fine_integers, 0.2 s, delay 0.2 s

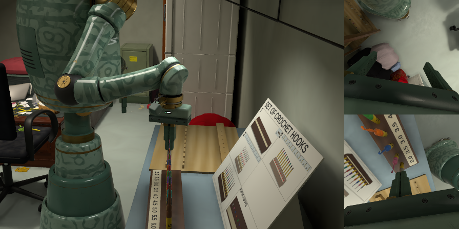R 43 -519 136, 0 1 -100, -60 80 0, 1. L 300 210 20, 0 0 -100, 0 100 0, 110. Base. Camera -597 -1326 566, 59 74 -31, 78 -62 2
4289,-51856,13591,-9997,29735,78,81,29988,21047,1953,0,-31404,-13,11000,0,0,0

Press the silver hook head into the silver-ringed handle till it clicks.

4261,-51846,14028,-10003,29743,72,26,29998,21079,1959,1,-31405,-8,11000,-3,9,0
